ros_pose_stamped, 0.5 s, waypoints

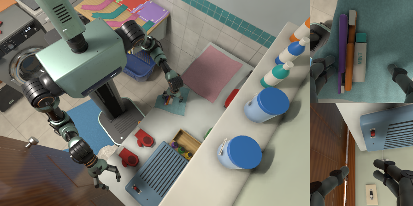R 511 -260 1094, 77 0 -64, 0 100 0, 45, tips 0 -32 145, 12 31 146, -12 30 146. L 317 334 879, 0 0 -100, 85 53 0, 99, tips 0 59 145, 12 -58 147, -12 -58 147. Base. Camera 611 -73 2033, -28 24 -93, 64 77 0
right_pose: {position: {x: 0.5107, y: -0.2597, z: 1.0936}, orientation: {x: 0.000, y: 0.907, z: 0.000, w: 0.422}}
right_gripper: {position: 0.0453}
right_thumb: {thumb_x: 0.0000, thumb_y: -0.0320, thumb_z: 0.1452}
right_index: {index_x: 0.0115, index_y: 0.0306, index_z: 0.1465}
right_middle: {middle_x: -0.0115, middle_y: 0.0301, middle_z: 0.1464}
left_pose: {position: {x: 0.3165, y: 0.3342, z: 0.8789}, orientation: {x: -0.483, y: -0.876, z: -0.002, w: 0.002}}
left_gripper: {position: 0.0991}
left_thumb: {thumb_x: 0.0000, thumb_y: 0.0586, thumb_z: 0.1455}
left_index: {index_x: 0.0115, index_y: -0.0576, index_z: 0.1467}
left_middle: {middle_x: -0.0115, middle_y: -0.0576, middle_z: 0.1467}
base: {forward: 0.0000, left: 0.0000, turn_left: 0.000}

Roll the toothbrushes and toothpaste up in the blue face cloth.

right_pose: {position: {x: 0.5106, y: -0.2597, z: 1.0935}, orientation: {x: 0.000, y: 0.906, z: 0.001, w: 0.422}}
right_gripper: {position: 0.0454}
right_thumb: {thumb_x: 0.0000, thumb_y: -0.0321, thumb_z: 0.1452}
right_index: {index_x: 0.0115, index_y: 0.0310, index_z: 0.1468}
right_middle: {middle_x: -0.0115, middle_y: 0.0311, middle_z: 0.1461}
left_pose: {position: {x: 0.3197, y: 0.3302, z: 0.8770}, orientation: {x: -0.523, y: -0.853, z: -0.002, w: -0.001}}
left_gripper: {position: 0.1002}
left_thumb: {thumb_x: 0.0000, thumb_y: 0.0596, thumb_z: 0.1455}
left_index: {index_x: 0.0115, index_y: -0.0570, index_z: 0.1467}
left_middle: {middle_x: -0.0115, middle_y: -0.0582, middle_z: 0.1467}
base: {forward: 0.0001, left: 0.0000, turn_left: 0.000}
